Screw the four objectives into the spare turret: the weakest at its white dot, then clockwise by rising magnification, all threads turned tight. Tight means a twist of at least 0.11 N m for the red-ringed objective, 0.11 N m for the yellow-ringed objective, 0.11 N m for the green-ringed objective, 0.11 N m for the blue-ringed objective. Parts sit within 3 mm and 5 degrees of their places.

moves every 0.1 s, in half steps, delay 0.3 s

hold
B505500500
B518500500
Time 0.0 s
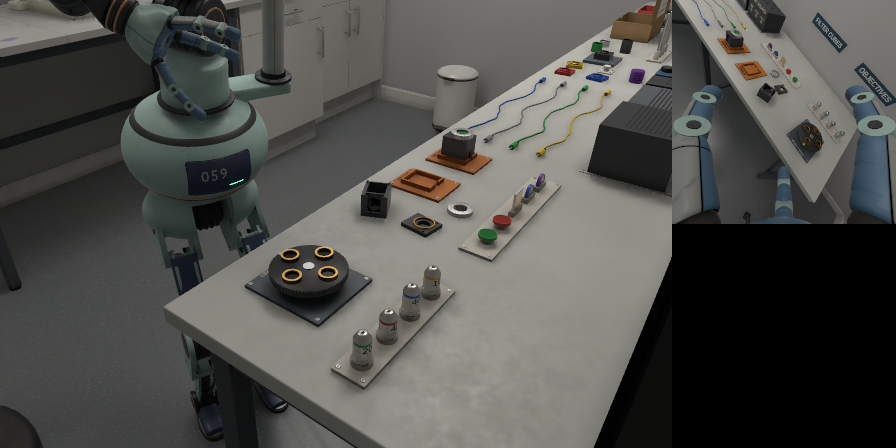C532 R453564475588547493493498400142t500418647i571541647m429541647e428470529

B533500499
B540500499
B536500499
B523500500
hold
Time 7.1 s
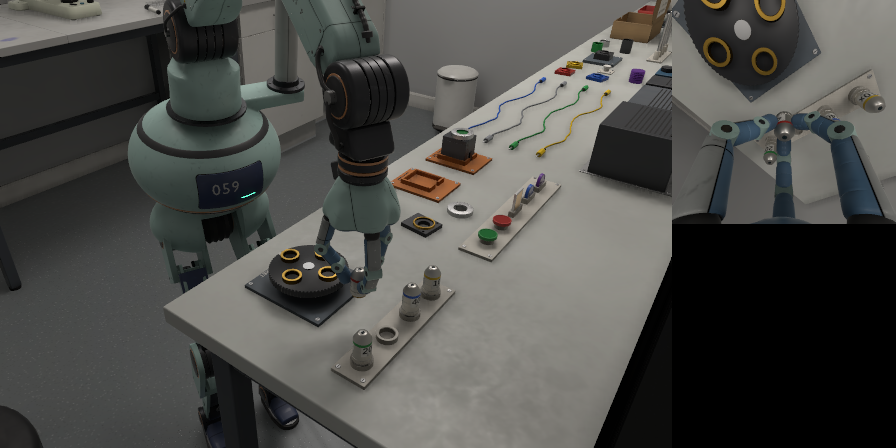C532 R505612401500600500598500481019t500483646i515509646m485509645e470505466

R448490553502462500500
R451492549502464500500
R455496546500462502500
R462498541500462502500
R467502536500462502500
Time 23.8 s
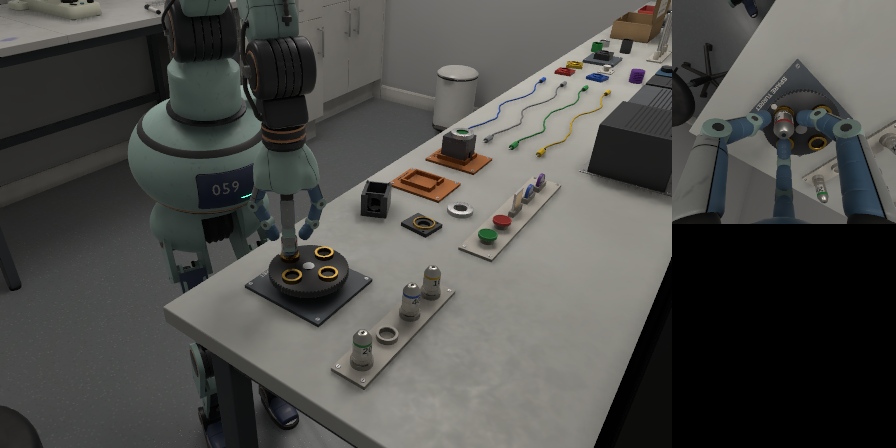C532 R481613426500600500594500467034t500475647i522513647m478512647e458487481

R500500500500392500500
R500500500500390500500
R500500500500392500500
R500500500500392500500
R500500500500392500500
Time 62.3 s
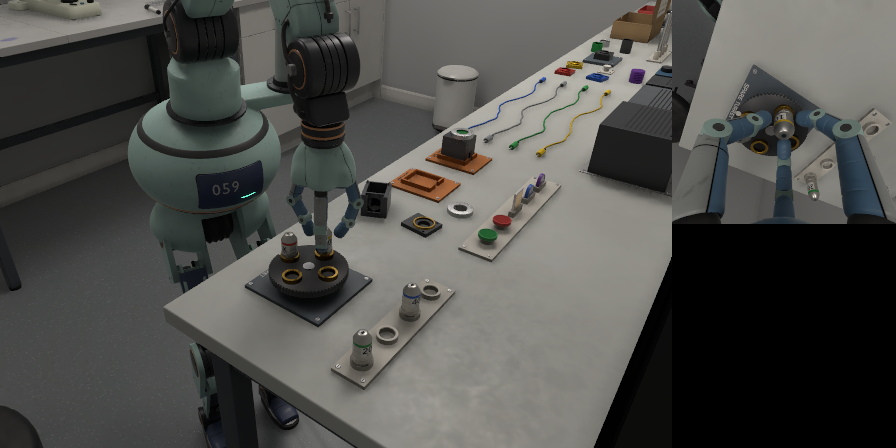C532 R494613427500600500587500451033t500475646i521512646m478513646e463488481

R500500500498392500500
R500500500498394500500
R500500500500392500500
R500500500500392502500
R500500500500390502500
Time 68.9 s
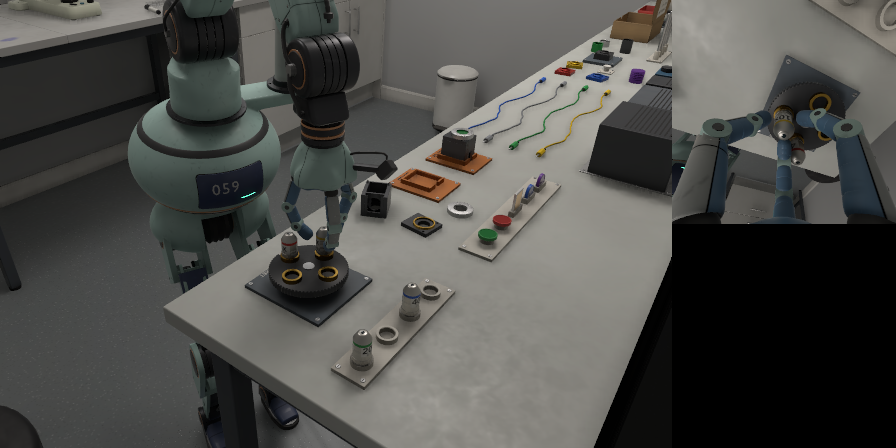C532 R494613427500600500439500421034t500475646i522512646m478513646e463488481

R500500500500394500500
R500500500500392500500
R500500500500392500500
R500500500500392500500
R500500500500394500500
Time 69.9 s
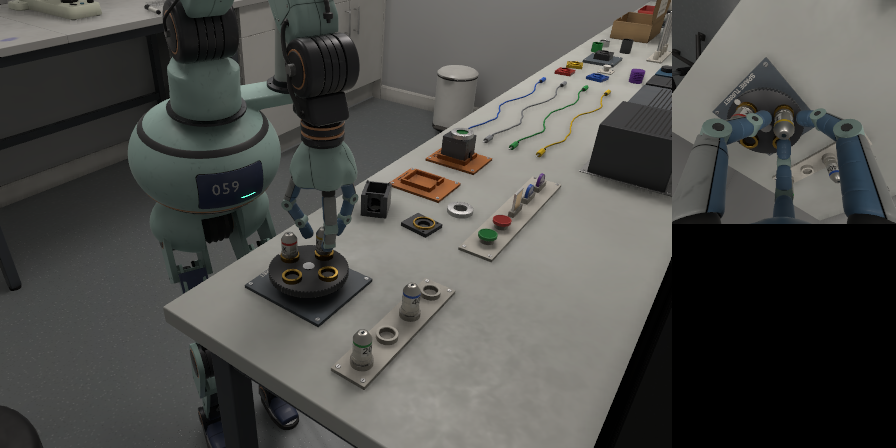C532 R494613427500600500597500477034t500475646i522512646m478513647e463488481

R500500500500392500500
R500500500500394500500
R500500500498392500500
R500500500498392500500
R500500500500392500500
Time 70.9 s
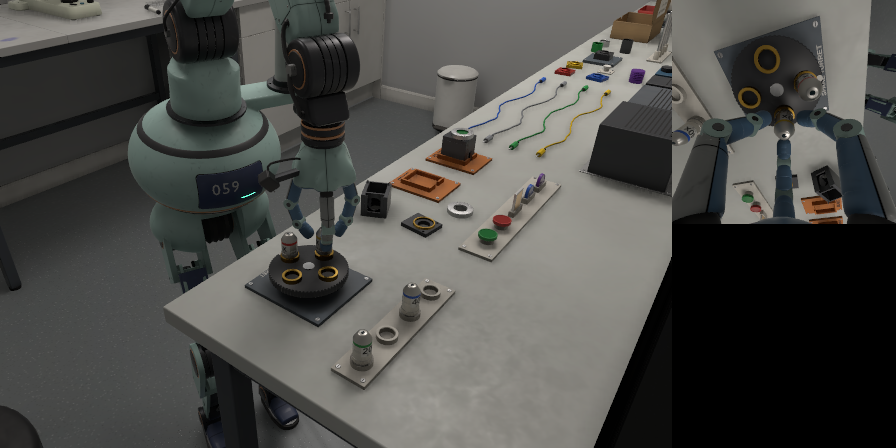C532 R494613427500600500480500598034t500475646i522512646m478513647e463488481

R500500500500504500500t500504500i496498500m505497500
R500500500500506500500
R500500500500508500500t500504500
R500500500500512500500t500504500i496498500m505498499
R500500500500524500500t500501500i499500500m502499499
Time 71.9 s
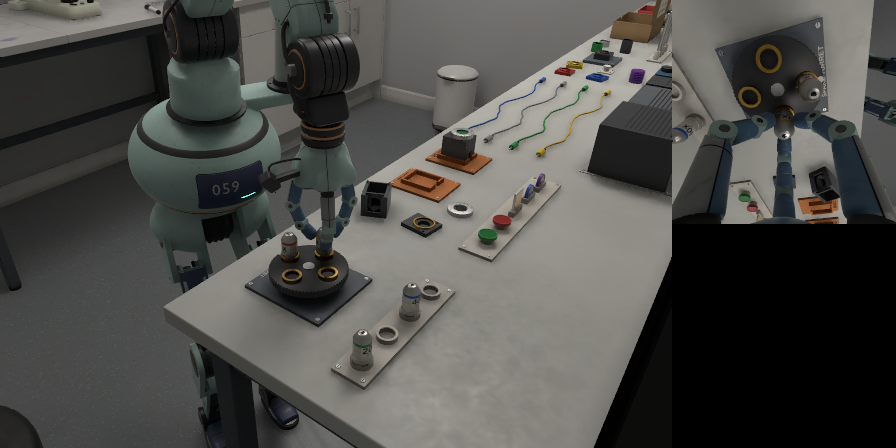C532 R494613427500600500490500600023t500480646i517510646m484510646e463488481

R500498498500610500500t500509496i488494494m512491493
R500498500500608500500t500510495i486493493m513490492
R500498500500606500500t500510495i485493492m514490491
R498498500500608500500
R498498500500608498500
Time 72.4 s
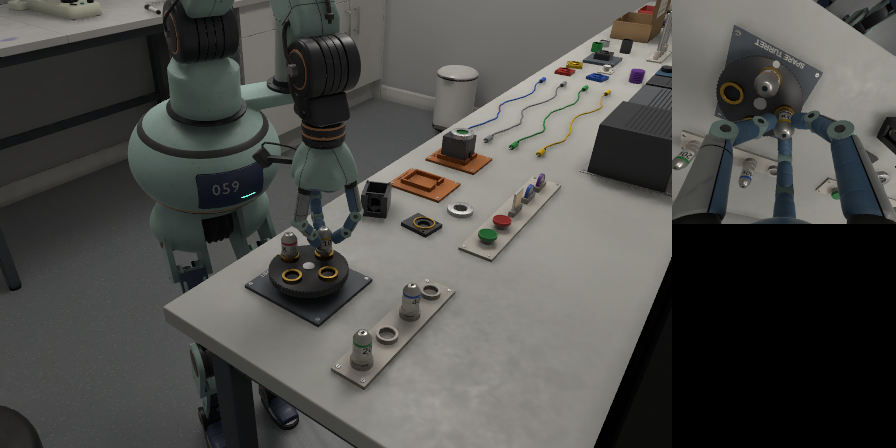C532 R494613427500600500575500566020t500482646i516509646m486510646e464488481

R500498500500608498500
R500498500500610500500
R500498500500606500500
R500498500500606500500
R500498500500608498500
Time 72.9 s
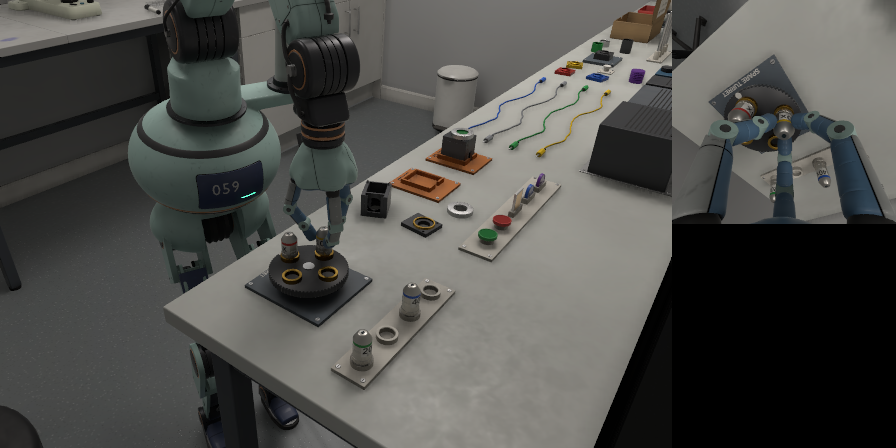C532 R494613427500600500596500472019t500482646i516509646m486509646e463488481

R500498500500606498500
R500498500500610500500
R500498500500608500500
R500498500500608498500
R500498500500608498500
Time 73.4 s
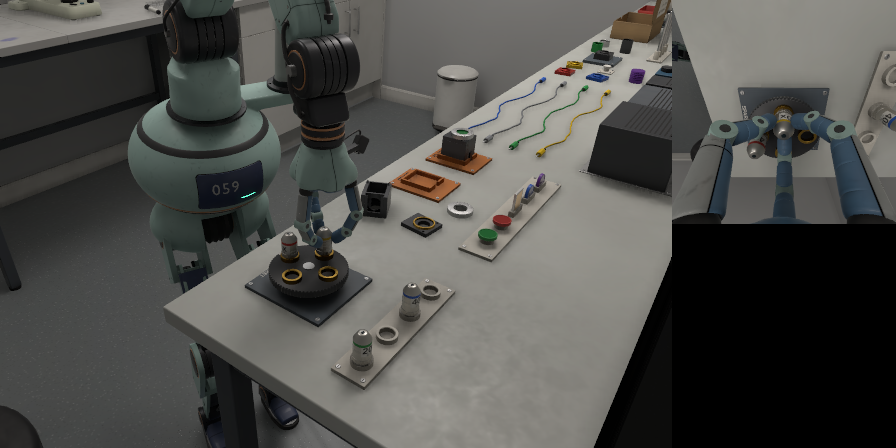C532 R494613427500600500528500404019t500482646i516508645m486509646e463488481

R500498500500606500500i486494493m514489492
R500498500500608500500
R500498500500608500500
R500498500500606500500
R502498500500610500500
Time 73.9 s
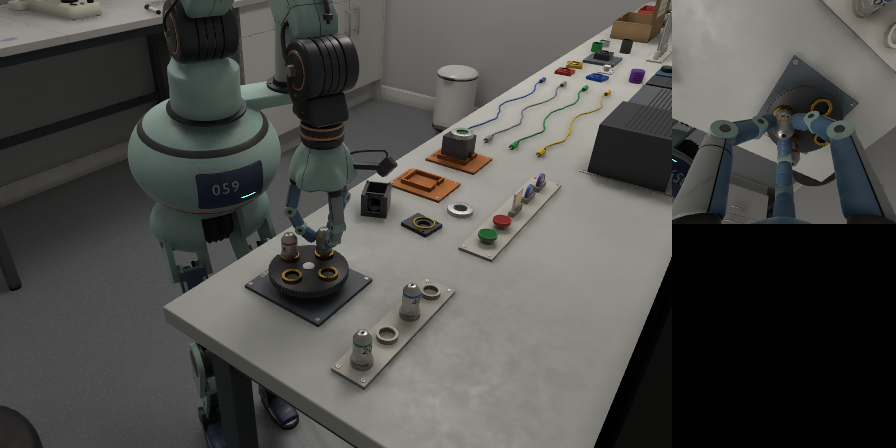C532 R494613427500600500434500424019t500482646i515508645m485509646e463489481

R502498500500608498500
R500498500500606498500
R500498500500608500500
R500498500500602500500
R500498500500562500500
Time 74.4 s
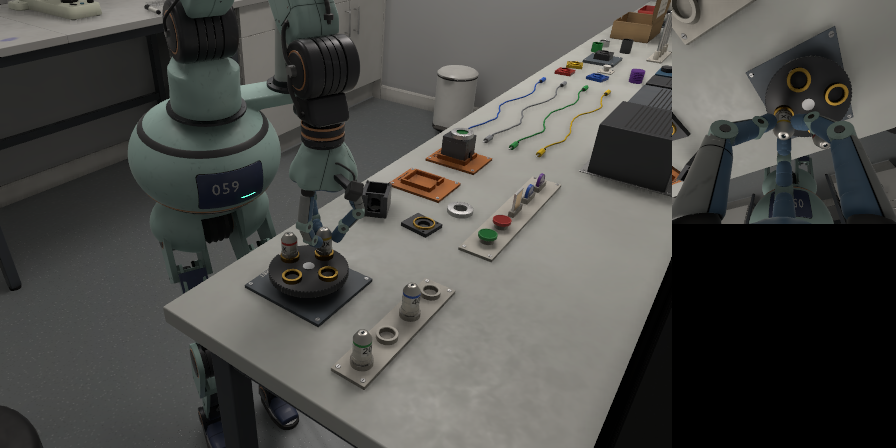C532 R494613427500600500401500515019t500482646i515509645m485509646e463489481

R500498498500524500500
Rt500509496i489494495m512491493
Rt500507497i491495496m511492494
Rt500506497i493496496m509494495
R500498500498496500500t500502499i497499498m503498498
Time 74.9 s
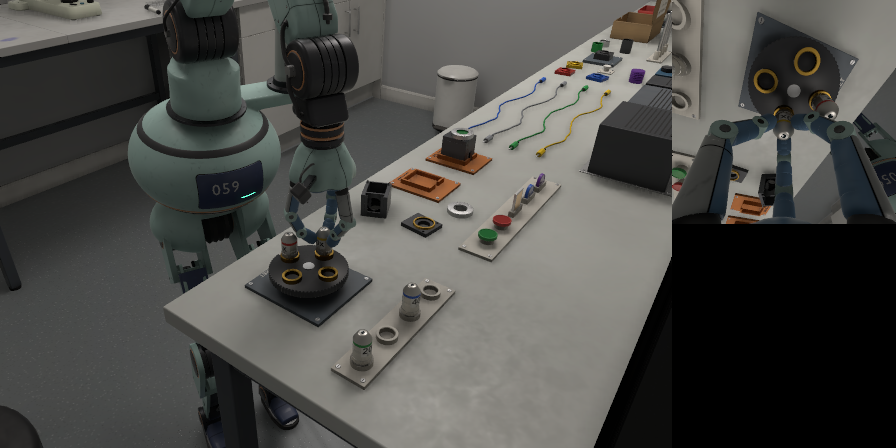C532 R494613428500600500433500574019t500482646i515509645m485509646e463488481

R500498500498490500500t500499500i501500500m499500500
R500498500500474500500t500497500i503501500m497501500
R500498500500454500500t500495500i504502500m496502500
R500500500500426502500t500496500
R500500500500404502500t500498500m497502500
R500500500500396500500t500499500i502501500
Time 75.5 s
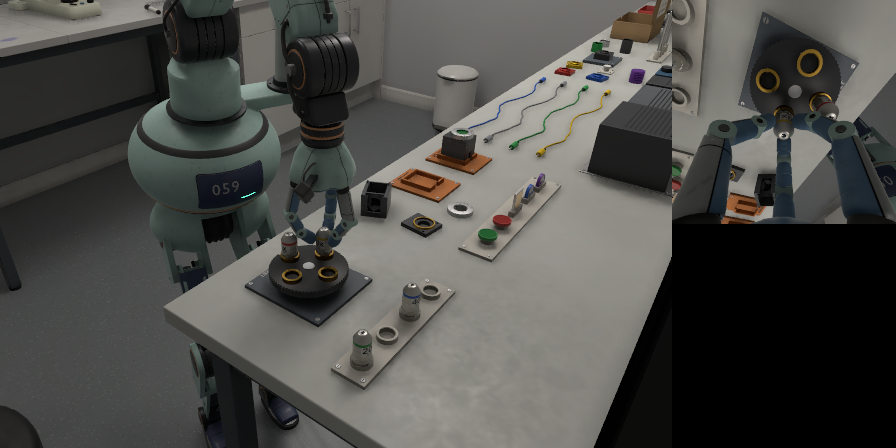C532 R494613427500600500427500568023t500480646i517510646m483510646e463488481

R500500500500392500500t500499500m498501500
R500500500500392500500t500498501i502501501
R500500500500394500500m499501500
R500500500500394500500
R500500500500394500500
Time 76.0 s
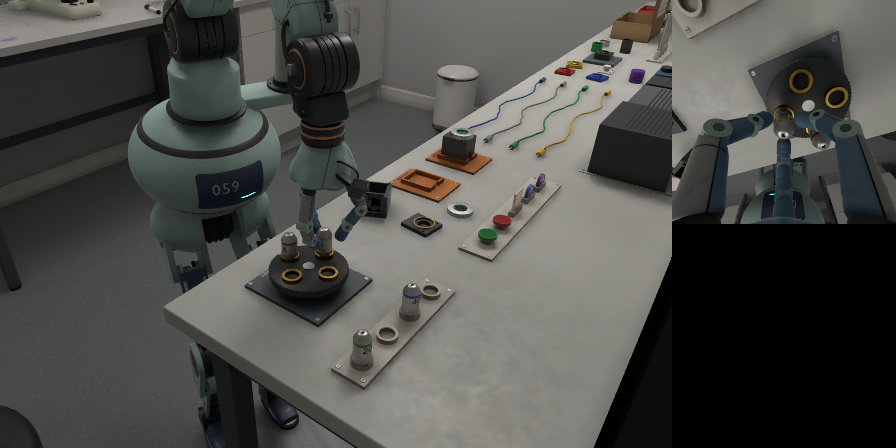C532 R494613427500600500401500489031t500476646i520512646m479512646e463488481

R500500500500392500500
R500500500500392502500
R500500500500392502500
R500500500500392500500
R500500500500392500500
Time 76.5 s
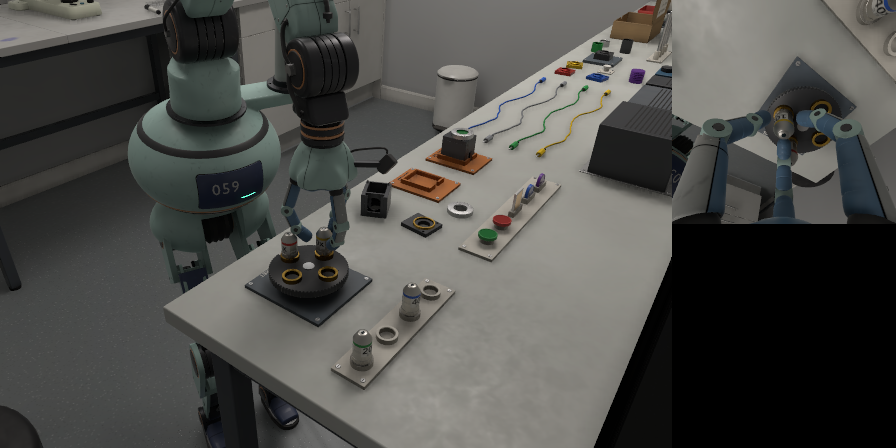C532 R494613427501600500456500410034t500474647i522513647m478513646e463488481

R500500500500392500500
R500500500500394500500
R500500500500392500500
R500500500500394502500
R500500500500392502500
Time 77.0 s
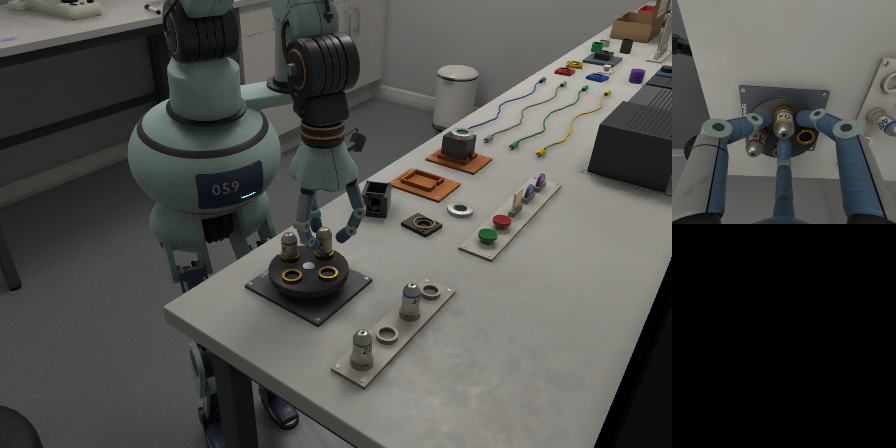C532 R494613427500600500552500415034t500474647i522513647m478513646e463488481

R500500500500392500500
R500500500500392500500
R500500500500392500500
R500500500500392500500
R500500500500392500500
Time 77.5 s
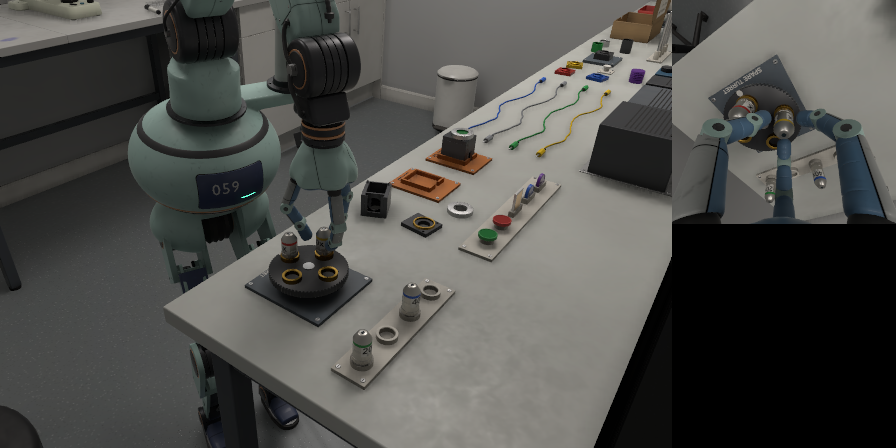C532 R494613427500600500600500497034t500474647i522513647m478513646e463488481

R500500500498392500500
R500500500498394500500
R500500500500392500500
R500500500500394502500
R500500500500400500500
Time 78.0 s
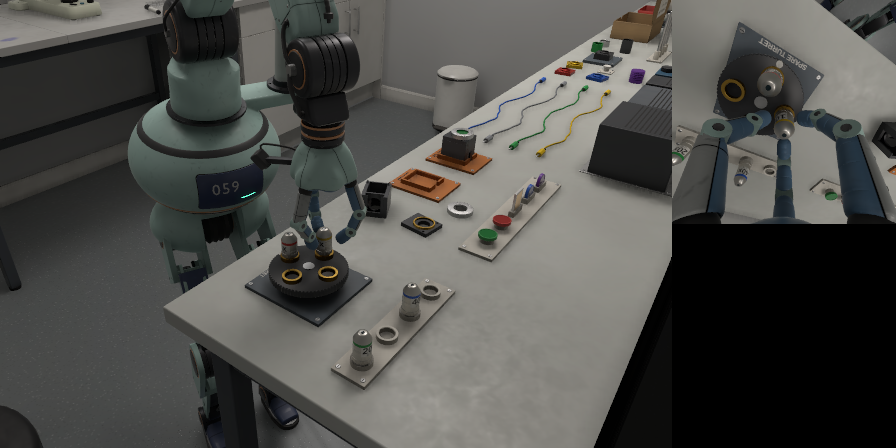C532 R494613427500600500556500583034t500474647i522513647m478513646e463488481

R500500500500436500500
R500500500500478500500
R500500500
R500500500500500500500
Rt500505500i496497500m504498500
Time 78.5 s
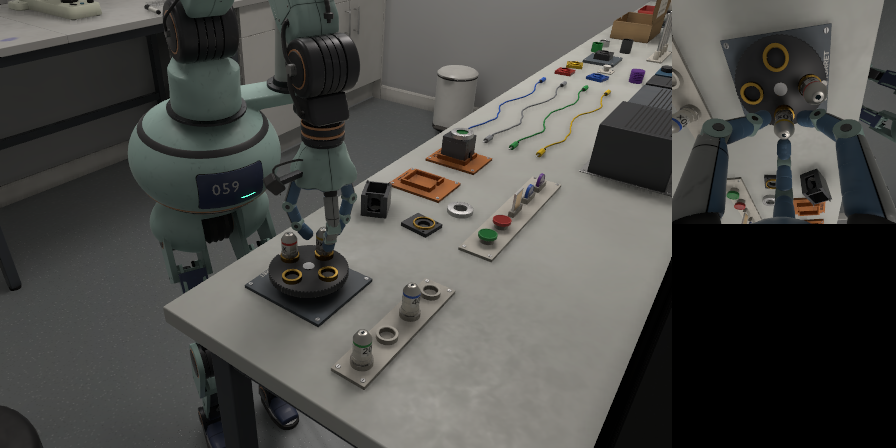C532 R494613427500600500472500596034t500474647i522513647m478513646e463488481

R500500500500502500500
R500500500500506500500t500505500i496497500m504498500
R500500500500508500500t500505500i495498500m504498500
R500500500500512500500m504498500
R500500500500524500500t500504498i495497498m504497498
R500500500500540500500t500507497i490494495m509495496
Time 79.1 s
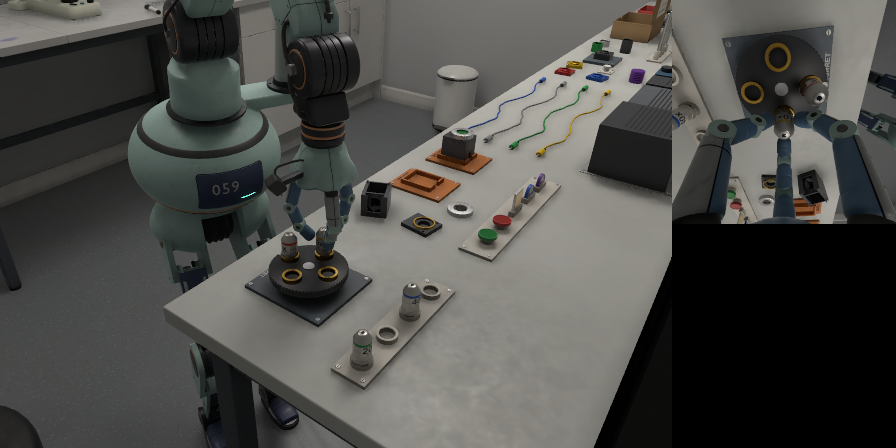C532 R494613427500600500473500596026t500479647i518510647m481511646e463488481

R500500500500568500500t500507496m508494495
R500500500500592500500t500506497i491496495m507495496
R500500500500606500500t500506497i491496495
R500498500500608500500t500508496i489495494m509494495
R500498500500608500500t500510495i486493492m512492493
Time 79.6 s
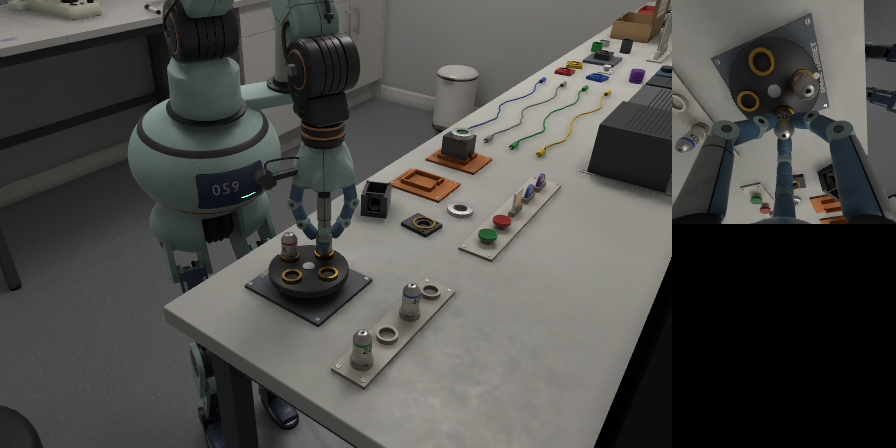C532 R494613427500600500505500600020t500482646i516508646m484510646e463488481

R500498500500606500500t500511495i484493492m514491493
R500498500500608500500t500511495
R500498500500608500500
R500498500500610500500m513490492
R500498500500608498500
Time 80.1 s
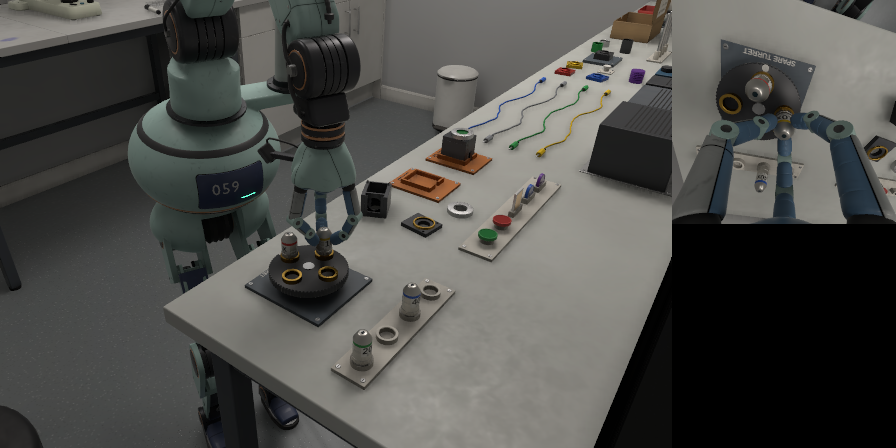C532 R494613428500600500586500550019t500483646i516508646m485510646e464488481

R500498500500608498500
R500498498500606500500
R500498498500606500500
R500498500500608500500
R500498500500610500500
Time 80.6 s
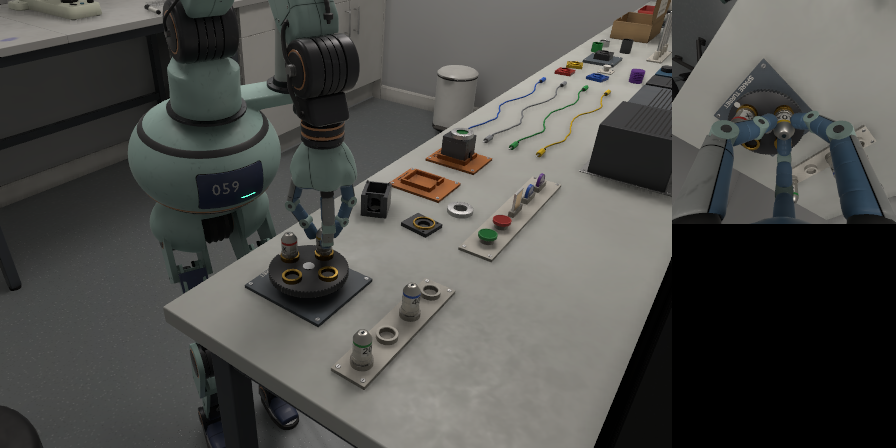C532 R494613428500600500589500454019t500483646i516508646m485509646e463488481

R500498500500608500500
R500498500500608498500
R498498500500608498500
R498498500500606500500
R500498500500606500500
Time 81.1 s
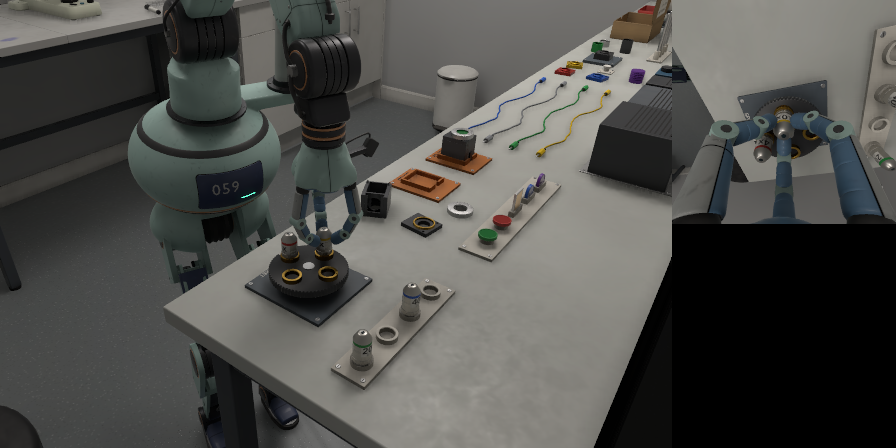C532 R494613427500600500509500400019t500482646i515508646m485509646e464489481

R500498500500608500500
R500498500500608500500
R500498500500606500500
R500498500500606500500
R500498500500608500500
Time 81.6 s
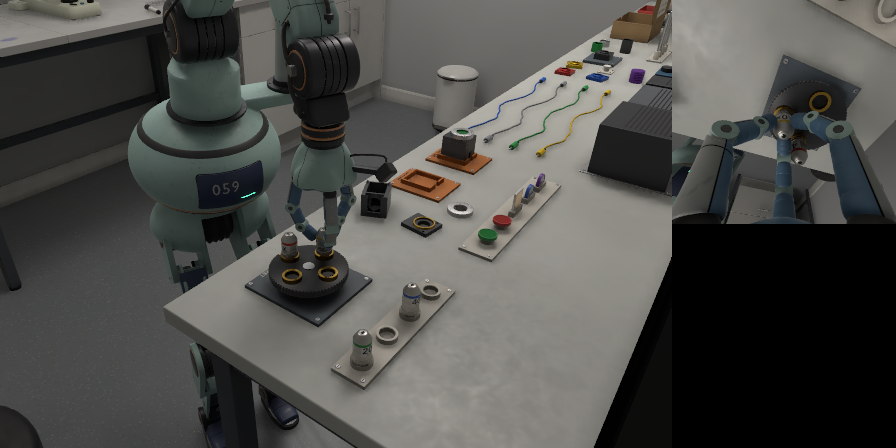C532 R494613427500600500420500440019t500482646i515508646m485509646e463489481

R500498500500606500500
R500498500498608500500
R500498500498600500500
R500498500500562500500
R500498500500524500500
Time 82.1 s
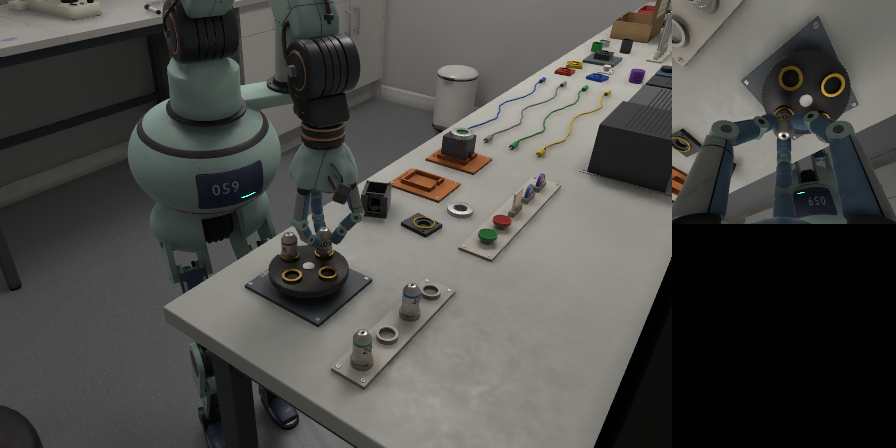C532 R494613427500600500406500534019t500482646i515508646m484509646e464489481

Rt500509496i487495494m511492494
Rt500507497i490496495m509494495
hold
hold
R500496500i489496495
